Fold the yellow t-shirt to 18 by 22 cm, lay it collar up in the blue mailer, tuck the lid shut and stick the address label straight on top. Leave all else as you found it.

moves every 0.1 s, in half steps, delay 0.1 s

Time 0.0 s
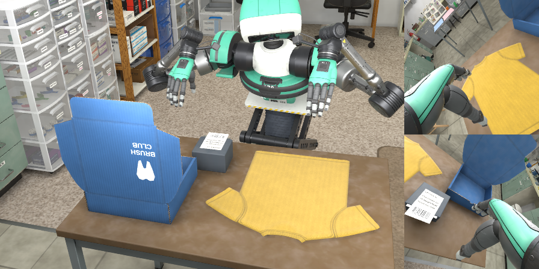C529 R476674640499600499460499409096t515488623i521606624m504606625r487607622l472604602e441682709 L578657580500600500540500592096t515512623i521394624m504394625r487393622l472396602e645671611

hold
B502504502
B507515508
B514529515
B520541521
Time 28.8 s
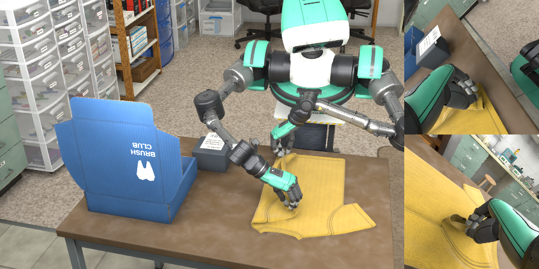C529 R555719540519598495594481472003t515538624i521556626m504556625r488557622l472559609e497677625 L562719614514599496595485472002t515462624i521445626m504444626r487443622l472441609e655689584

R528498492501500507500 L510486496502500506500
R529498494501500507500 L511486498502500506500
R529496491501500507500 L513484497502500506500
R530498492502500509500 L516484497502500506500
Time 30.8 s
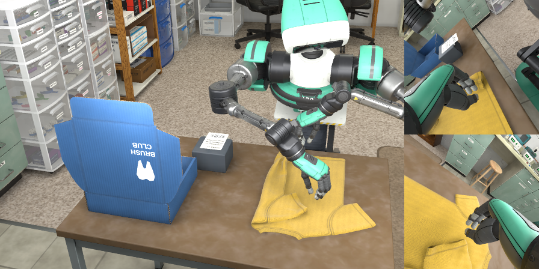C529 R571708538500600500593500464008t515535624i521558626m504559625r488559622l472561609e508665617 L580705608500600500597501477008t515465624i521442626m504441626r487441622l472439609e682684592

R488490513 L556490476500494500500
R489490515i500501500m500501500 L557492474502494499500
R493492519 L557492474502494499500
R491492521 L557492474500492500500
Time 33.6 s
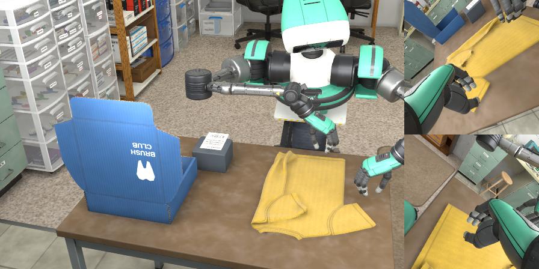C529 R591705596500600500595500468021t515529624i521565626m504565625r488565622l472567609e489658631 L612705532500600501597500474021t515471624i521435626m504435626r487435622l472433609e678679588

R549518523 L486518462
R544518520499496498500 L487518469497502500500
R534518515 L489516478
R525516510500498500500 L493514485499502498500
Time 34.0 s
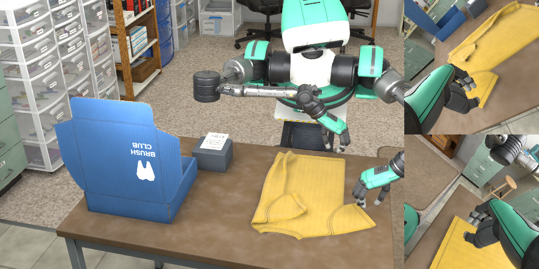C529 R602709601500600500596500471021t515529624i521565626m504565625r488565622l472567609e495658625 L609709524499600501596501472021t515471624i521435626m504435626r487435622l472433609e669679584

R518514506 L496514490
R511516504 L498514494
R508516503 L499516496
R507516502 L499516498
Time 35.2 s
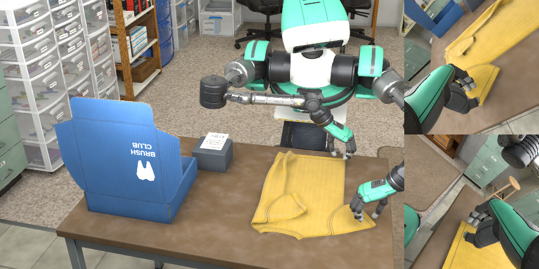C529 R607718603500600500596500472021t515529624i521565626m504565625r488565622l472567609e500662622 L608718521500600501596500471021t515471624i521435626m504435626r487435622l472433609e665680584

hold
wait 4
L501498502
hold
hold
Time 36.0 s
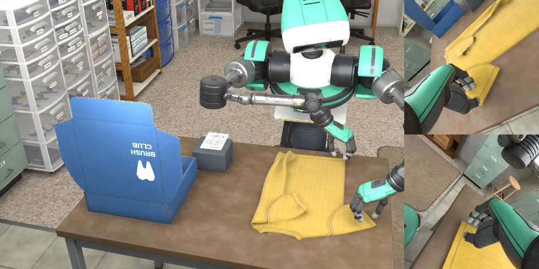C529 R607718603500600500596500472021t515529624i521565626m504565625r488565622l472567609e500662622 L608718521500600501596500471021t515471624i521435626m504435626r487435622l472433609e665680584

hold
R498504501 L498504501
R497512503 L496512501
R496518501 L496518501
R497520500 L498518501
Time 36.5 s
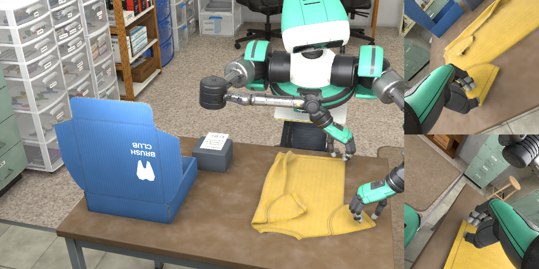C529 R607720603500600500596500472021t515529624i521565626m504565625r488565622l472567609e500663622 L607719521500600501596500471021t515471624i521435626m504435626r487435622l472433609e665680584

R500516500 L500514500
R501510502 L500508500
R500506500 L500504500
R500506500 L500504500
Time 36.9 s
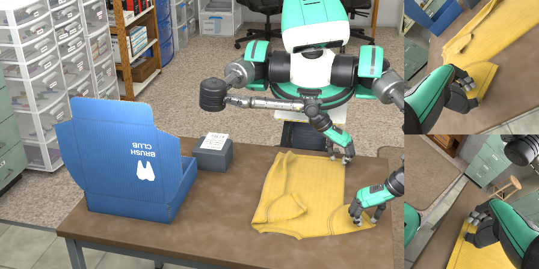C529 R607723603500600500596500472021t515529624i521565626m504565625r488565622l472567609e500664622 L607722521500600501596500471021t515471624i521435626m504435626r487435622l472433609e665682584

R500506500 L500504500
L500506500
hold
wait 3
R496506501t500505500i500495500m500495500r500495500l500496500 L498504501t500495500i500505500m500505500r500505500l500505500
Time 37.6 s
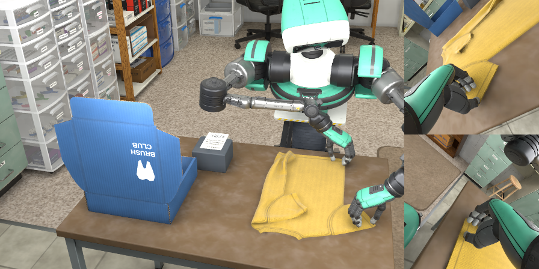C529 R607723603500600500596500472021t515529624i521565626m504565625r488565622l472567609e500665622 L607723521500600500596500471021t515471624i521436626m504435625r487435622l472433609e664682584

R490506504t501514496i500492498m500496499r500494500l500494500 L494504502t501486497i500507498m500504499r500506500l500506500
R487504503t503528489i499485494m500493497r500494500l500494500 L493504504t503472490i499514495m500507497r500506500l501506500
Rt504533485i499482493m500491496r500495500l500495500 L496504501500500500500t504468485i499517493m500508496r500505500l501505500
Rt503520491i499489496m500494498 Lt502482491i500511496m500506498
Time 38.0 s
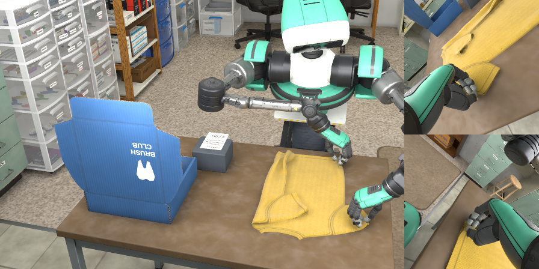C529 R605723603500600500596500472000t515542621i521557623m504559623r488559622l472561609e498665623 L606723521500600501596500471000t516453619i520445623m504442623r487441622l472439610e664682584

Rt503517492i500489496m500497499 Lt502492497i500508498m500502500
Rt502514494i500490496r500498500l500498500 Lt502496499i500507498r500502500l500502500
Rt501509497i500492498m500498500l500498500 Lt501499501i499506499m500500501r500502500l500502500
Rt501505499i499494499m500499501r500498500l500498500 Lt501502501i499504499m500499501r500503500l500502500
R497502503t501512495i499490497m501497499 L497502503t502495498i499508497m500502500l500502500
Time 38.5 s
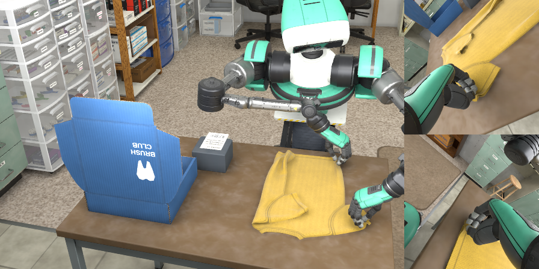C529 R605723603500600500596500472000t516543621i521557624m504558624r487555622l472557609e498665623 L606723521500600500596500471000t515453620i521445624m504445623r487445622l473443610e664682584

R490504504t503525487i499483493m501492497r500498500l500498500 L493504504t504481490i499515494m500506498r500502500l500502500
R487504503t504530483i499480491m501491496 L491504502t505474485i499518492m500508497
hold
R496506501t504530483m500491496 Li499518492m501506497r500501500l500501500
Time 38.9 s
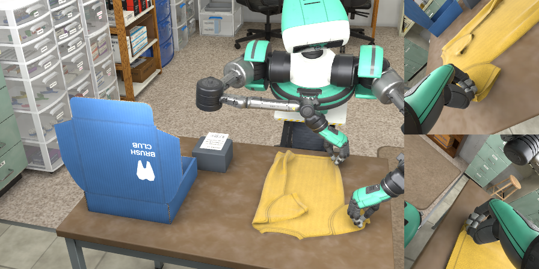C529 R603723604501600500596499472000t516543622i521557625m505556624r487553622l472555609e497665624 L605723522500600500596500471000t514450619i520446624m504447623r487447622l473445610e664683584

R500506500i499479491r500499500l500499500 L500506500t506476486r500502500
Ll500501500
Ri499478491 Li501519491m500507497l500501500
Rt505531482m501490496r500499500l501499500 Li501520491l500501500
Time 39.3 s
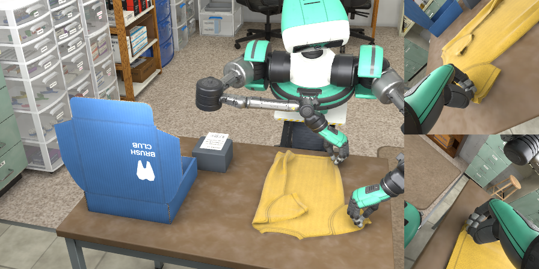C529 R603723604501600500596499472000t515543622i520557625m504556624r487553622l472554609e497665624 L605723522500600500596500471000t513450619i519446624m504448622r487449622l472446610e664683584

Ri499478490
R498506501r500498500l500499500 Lt507476486i501520491r500501500l500501500
Rl500499500
Ri498478490 Lm501507497
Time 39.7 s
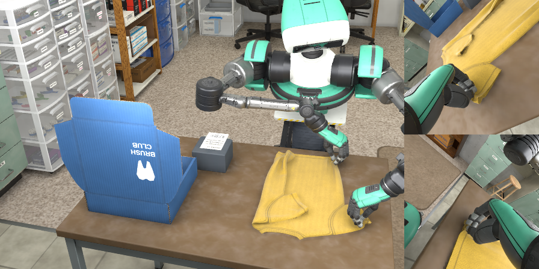C529 R603723604501600500596499472000t515544622i521557625m504556624r487551622l472553609e497665624 L605723522500600500596500471000t513449619i520446625m503448623r487450622l472447610e664683584

Lt506476485i499520490r500501500l500501500
Ri498478490m500490495
Rt505531482
Rl500499500 Lm502507497
hold
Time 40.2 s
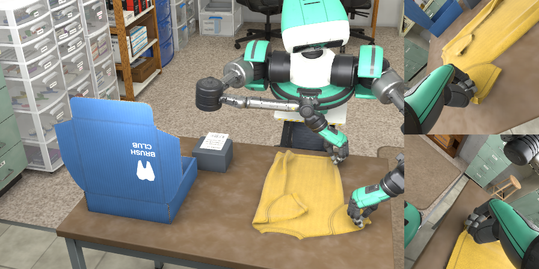C529 R603723604501600500596499472000t514544622i522555625m503556624r487551622l472553609e497665624 L605723522500600500596500471000t513449619i521446625m503449623r487451622l472449610e664683584

Rm501489495
hold
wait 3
R499502498 L498496501
R497498500500500500500 L496488501
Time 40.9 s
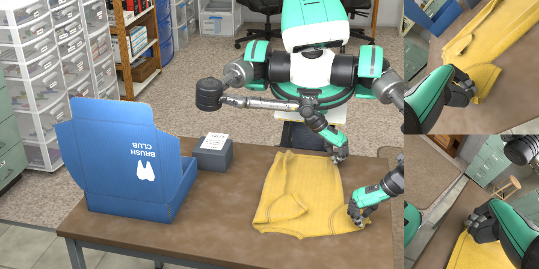C529 R603723604501600500596499472000t514545622i522555625m503556625r487551622l472552609e497665624 L605723522500600500596500471000t514449619i521446625m504448624r487451622l472449610e664683584

R497494500499500498500i498479490 L491478502
R497490500r500499500 L488472505
R497488500497500497500t507531482i498478490 L485470505
R501502502500500500500 L503506500
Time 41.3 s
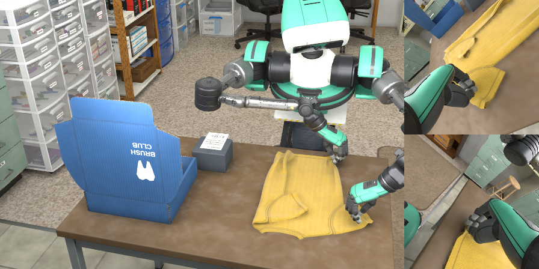C529 R603722604502600499596498472000t513545621i520556625m503555625r487550622l472552609e496665625 L603719522500600501596500471000t514449619i521446625m504448624r487451622l472449610e664682584

Lr500498500l500499500
Rl500499500
hold
hold
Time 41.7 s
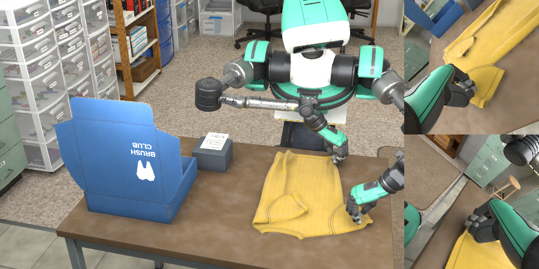C529 R603723604501600500596499472000t513546621i522554625m503556625r487550622l472551609e496665625 L603720522500600501596500471000t514449619i521446625m504448624r487449622l472448610e664682584

L503498500t505478487i498519491l500499500
L506496500t503491495i499509496m500499499r500494500l499494500
L507492502t501513503i499494500m500489501r500489500l499488500
L507492505t500526505i498487501m500488501r500484500l500484500
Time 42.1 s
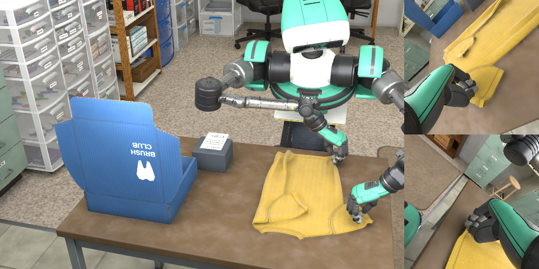C529 R603722604501600500596499472000t513546621i522554625m503556625r487550622l472551609e496665625 L604720522500600501596500471000t515449619i522445625m504447623r487446622l472444610e664682584

L505492503t500526505i500487500m500485502r501490499l501489500
L505494503500498500500i500490501r500492500l501492500
Lr500496500
hold
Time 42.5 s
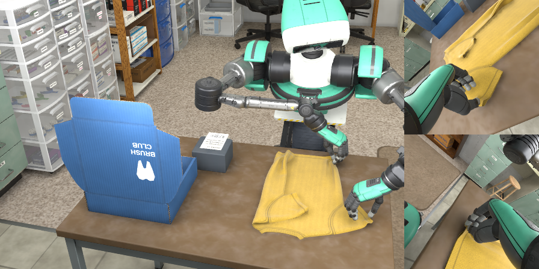C529 R603722604501600500596499472000t513546621i522554625m503556625r487550622l472551609e496665625 L605718523500600500596500472027t515474624i521432625m504432625r488432621l472430610e666682584

L500500500
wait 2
L493508501
L487516500
L490520501
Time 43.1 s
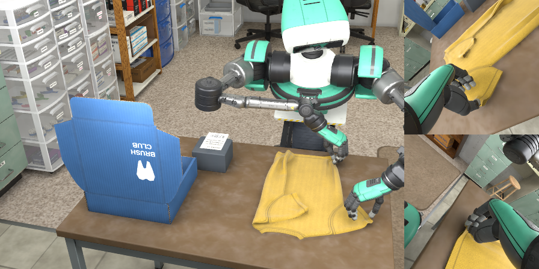C529 R603722604501600500596499472000t513546621i522554625m503556625r487550622l472551609e496665625 L605719523500600500596500472029t515476624i521431626m504431625r487430622l472429610e666682584

L496520501
L500514500
L500508500
L500506500
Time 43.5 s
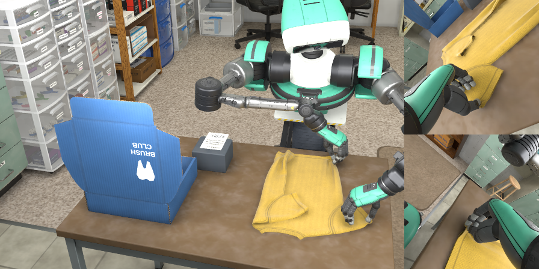C529 R603723604501600500596499472000t513546621i522554625m503556625r487550622l472551609e496665625 L603723523500600501596500472029t515476624i521431626m504431625r487430622l472429610e664683584

Lm499499500
hold
Li500499499
L502506499499500498500
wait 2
